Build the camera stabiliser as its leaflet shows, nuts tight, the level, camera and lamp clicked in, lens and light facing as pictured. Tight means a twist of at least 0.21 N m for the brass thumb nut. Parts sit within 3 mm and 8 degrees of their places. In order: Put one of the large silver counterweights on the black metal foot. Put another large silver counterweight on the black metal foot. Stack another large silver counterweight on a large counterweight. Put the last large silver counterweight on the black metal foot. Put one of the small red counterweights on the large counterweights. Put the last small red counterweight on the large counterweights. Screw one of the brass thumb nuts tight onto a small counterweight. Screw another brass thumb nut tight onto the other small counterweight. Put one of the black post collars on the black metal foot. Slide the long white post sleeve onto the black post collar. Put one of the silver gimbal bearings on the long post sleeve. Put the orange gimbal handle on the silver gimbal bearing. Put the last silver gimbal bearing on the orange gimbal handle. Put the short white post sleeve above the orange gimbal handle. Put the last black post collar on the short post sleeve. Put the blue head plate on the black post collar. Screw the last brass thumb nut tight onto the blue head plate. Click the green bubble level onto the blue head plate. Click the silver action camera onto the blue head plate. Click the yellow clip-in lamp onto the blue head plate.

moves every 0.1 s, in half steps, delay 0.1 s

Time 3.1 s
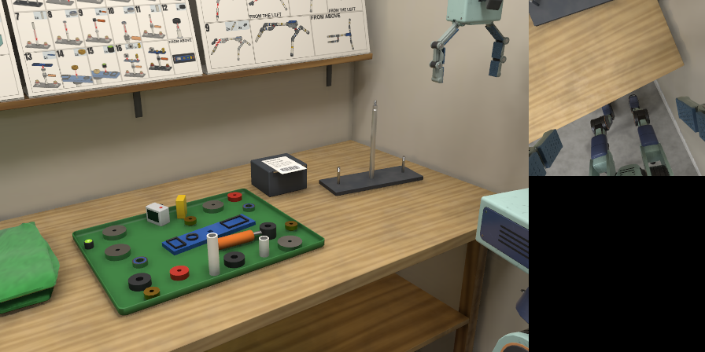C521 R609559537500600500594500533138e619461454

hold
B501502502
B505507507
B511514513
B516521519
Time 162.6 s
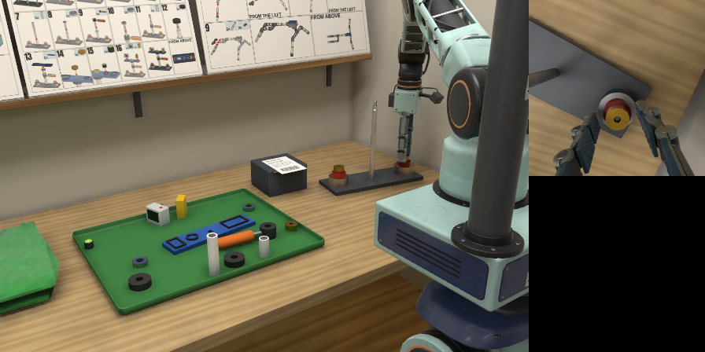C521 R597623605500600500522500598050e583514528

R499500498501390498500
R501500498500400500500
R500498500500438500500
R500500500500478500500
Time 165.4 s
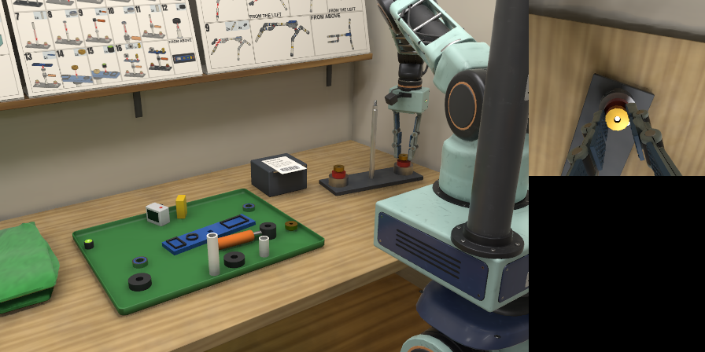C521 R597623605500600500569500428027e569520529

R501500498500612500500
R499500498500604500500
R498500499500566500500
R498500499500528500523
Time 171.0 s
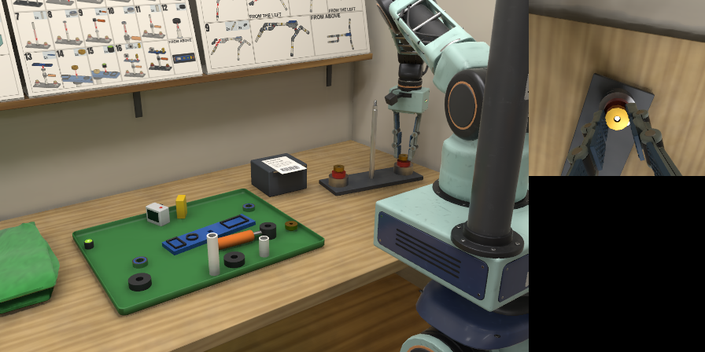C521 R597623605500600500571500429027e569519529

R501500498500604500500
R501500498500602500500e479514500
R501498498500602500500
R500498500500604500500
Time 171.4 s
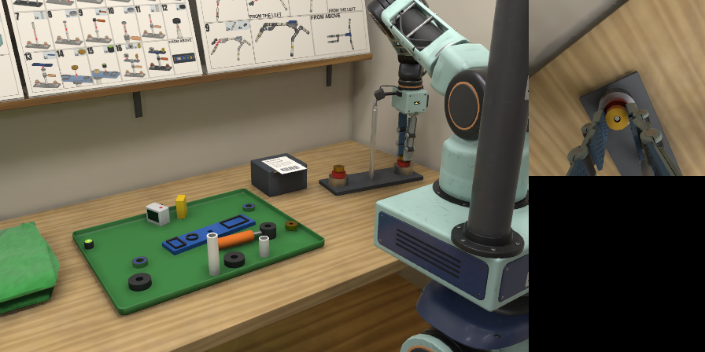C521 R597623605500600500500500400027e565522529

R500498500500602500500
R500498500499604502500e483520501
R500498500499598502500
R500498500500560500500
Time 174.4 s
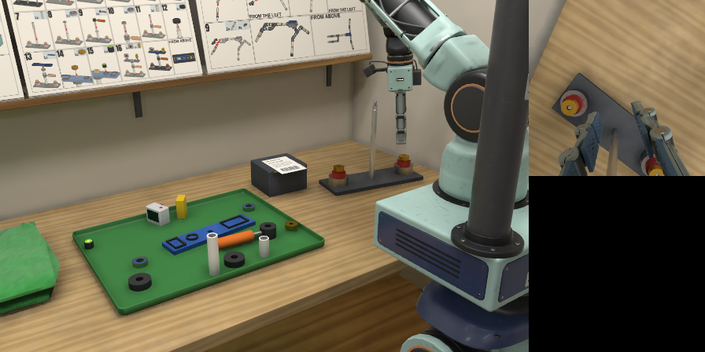C521 R585603580511599499479501402042e542499507

R418504424496480486516
R413508427495482488500
R413510433496482491500
R410514438498482491500
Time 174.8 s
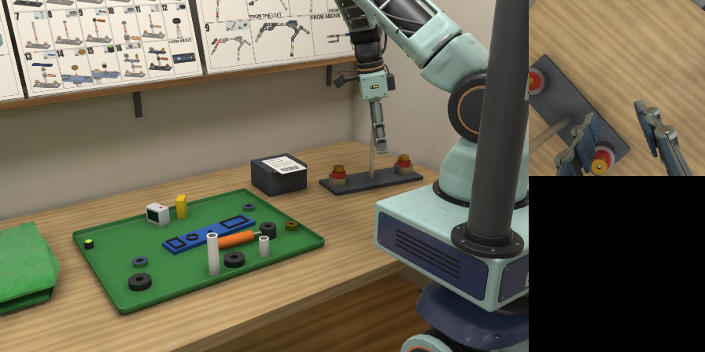C521 R566604564519598500494501400058e530494490

R407514440498482491500e446506428
R407512442498484491500e448510427
R406512445498484491500
R404514445498484491500
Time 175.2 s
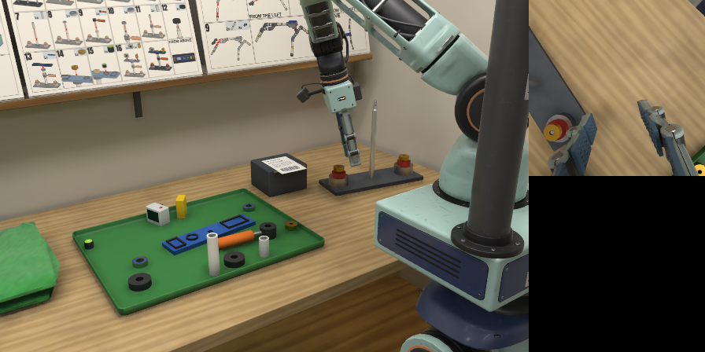C521 R546607552526597502507501400058e519496474

R403514447500484492500
R403514447500484492500
R402514449500484492500
R400514450502484492500
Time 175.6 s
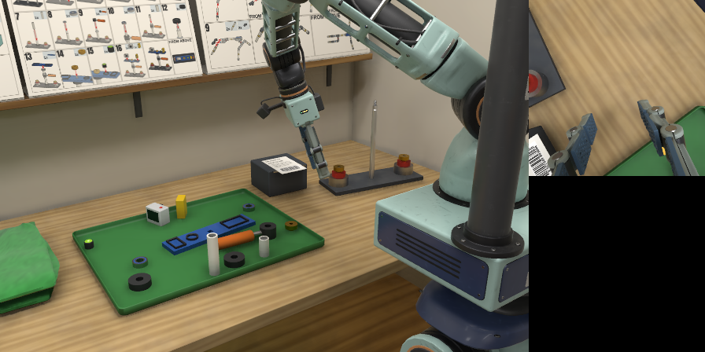C521 R524610540532594507520500402058e511500460

R402514449502484492500
R402512449500484494500
R404512449500486494500e476538453
R404514449502484492500
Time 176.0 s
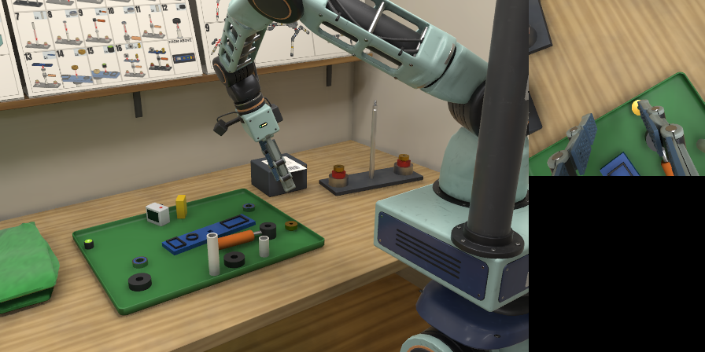C521 R503612529537592512531500405058e506507448

R401514446502484492500
R403514447502484492500
R406514445504482493500
R406514443504482493500
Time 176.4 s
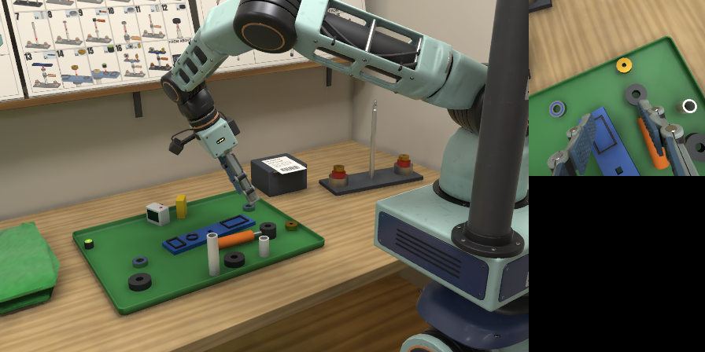C521 R481615518541589519543500410058e501517440

R409512440504484495500
R409514440504482495500
R410514436504480493500
R414516431504482493500
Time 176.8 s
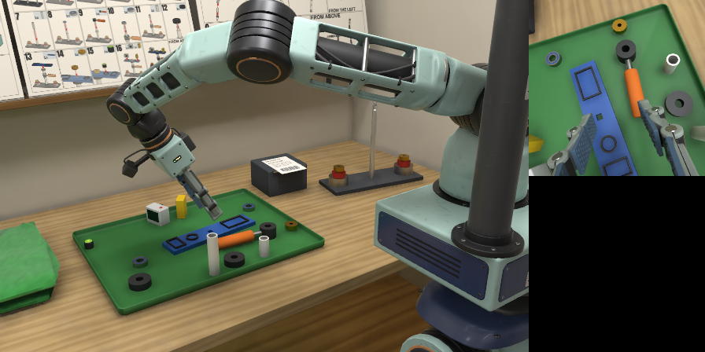C521 R461618505542586528555500416058e498528436

R419516428504480495500
R422518423501480498500
R430520417499478502500
R440522414499478502500
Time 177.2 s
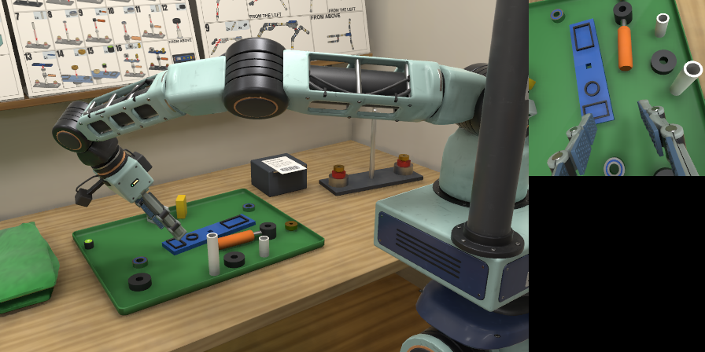C521 R444622488540584536567500426058e496539434

R452522413498478501500
R467526420498480499500
R482528439500484500500
R492526462499490502500
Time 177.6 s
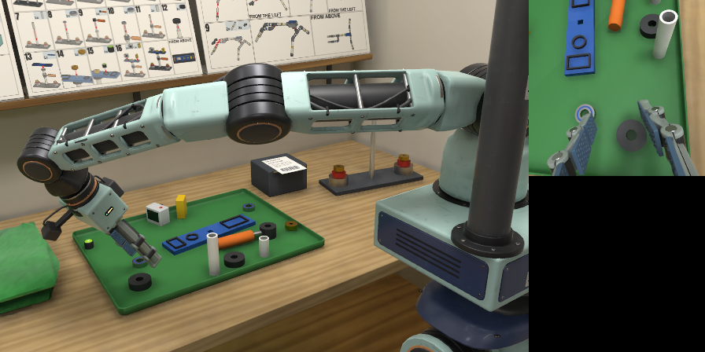C521 R436627471534584542577500436058e497546428

R497518482
R498508493
hold
hold
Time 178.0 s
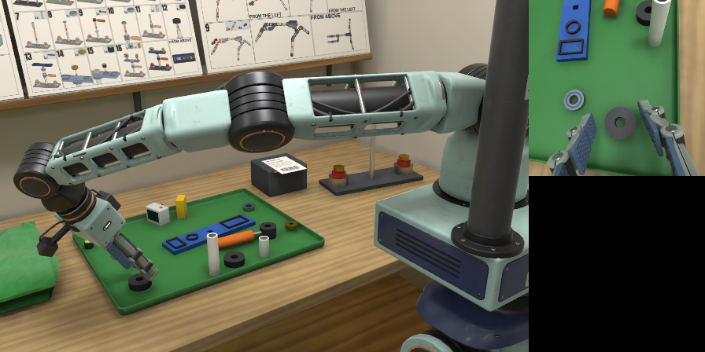C521 R436630469533585542578500438058e497547427

hold
R500512500e501512496
R502524501
R502526501
R499518502
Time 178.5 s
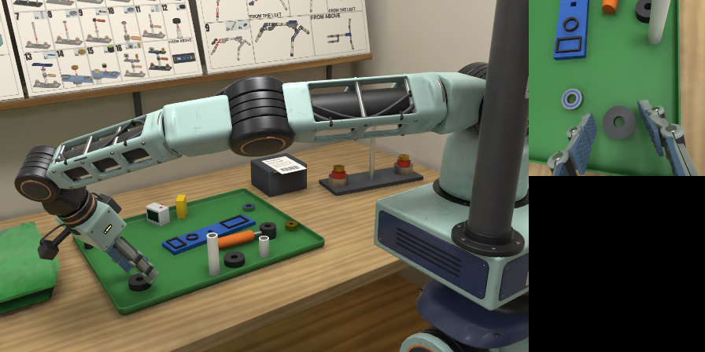C521 R436633468533585542578500438058e497550427

R499510502
hold
hold
R501500498500500500481
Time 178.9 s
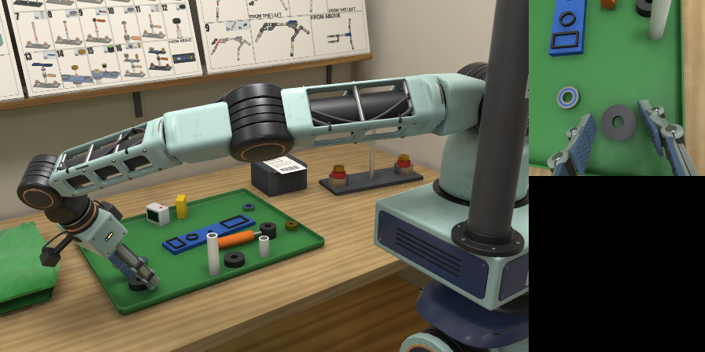C521 R436635469533585542578500438058e497551427

hold
R500500500
hold
hold
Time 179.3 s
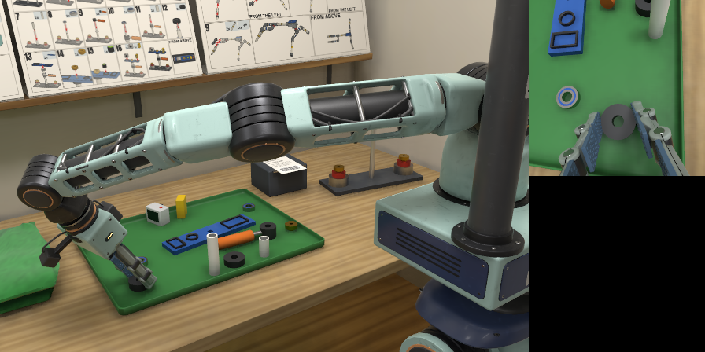C521 R436635469533585542578500438041e497551427

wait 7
R499484502500498500490
R502466509500498500490
R512450529500498500490
R524446555500498500500
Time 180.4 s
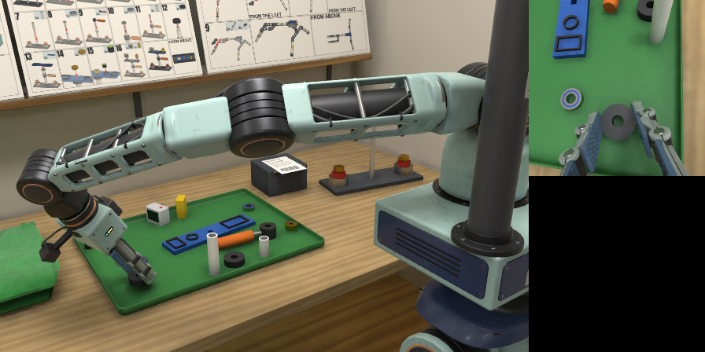C521 R437630470532585542579500438040e497545425

R535448573500496500500
R542450583501494498500
R548456585
R554460587502496501500
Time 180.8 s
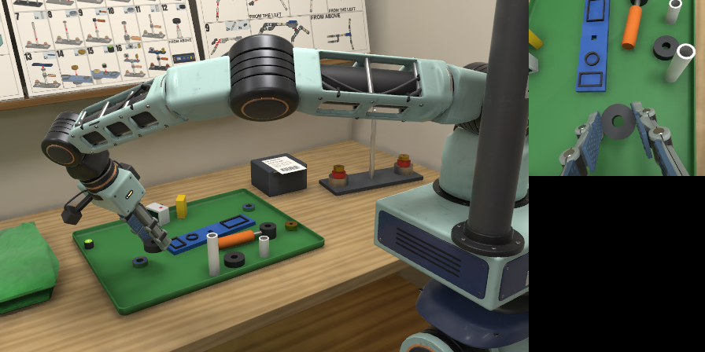C521 R445619486531585542581500441040e500530424

R556462585502496501500
R559462582502496499500e515454506
R561466582501496498500e514460508
R566468582500496500500
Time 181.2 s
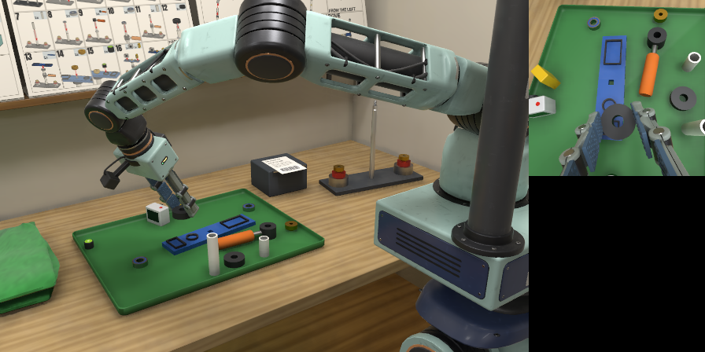C521 R458611504530585544583500444040e503519425

R567466578502496501500
R569468576502496499500
R571468573
R572468573501498498500
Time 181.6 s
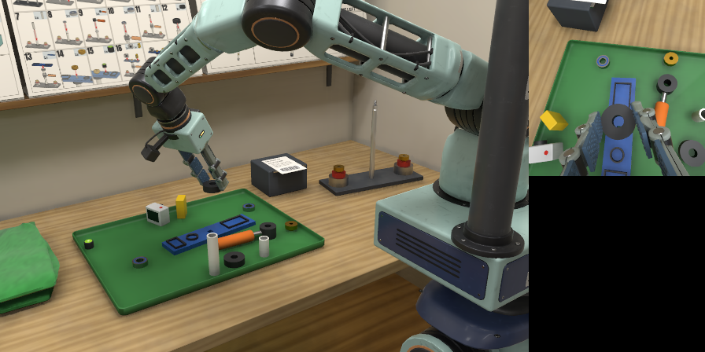C521 R473604521528585545584500446040e507508430

R575468572500496500500
R575470570500496500500
R575468570500496500500
R576468568
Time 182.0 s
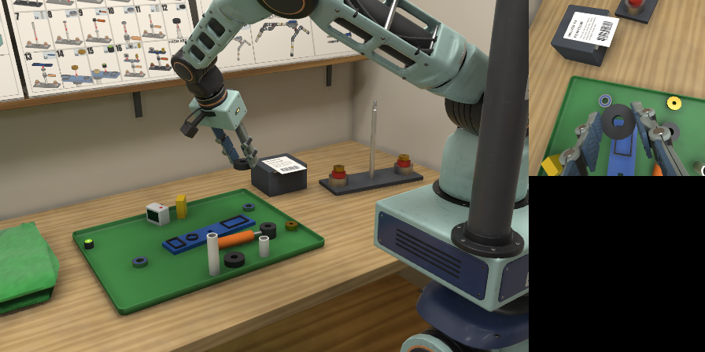C521 R489598537527585545586500449040e511499438

R579468567501496498500
R581468565502496499500
R582468563
R583468564500498500500
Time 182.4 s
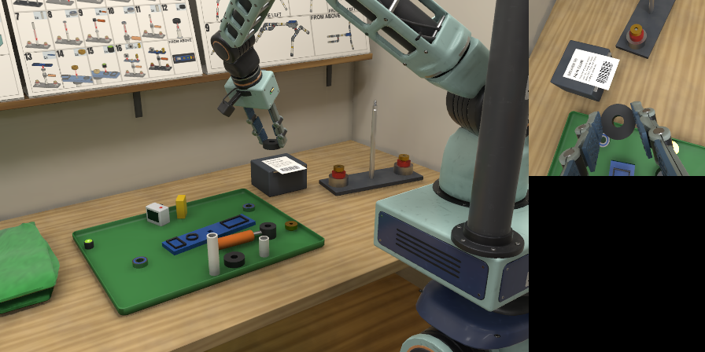C521 R507591551526585546587500451040e517490447

R582470563500496500500
R582468561
R583468559501496498500
R585468560
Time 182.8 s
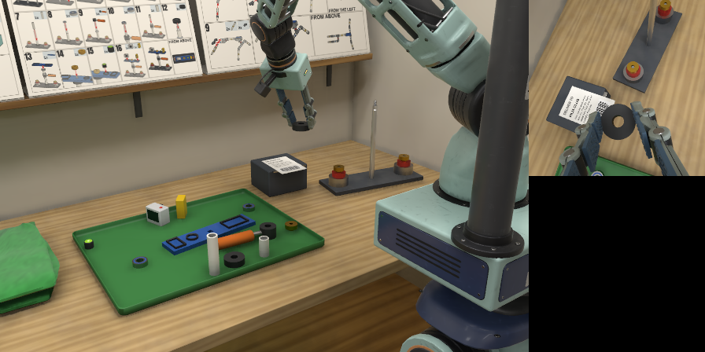C521 R525584565525585547588500453040e526483457

R585470558502496501500
R585470558502496501500
R588468557
R587470559500498500500
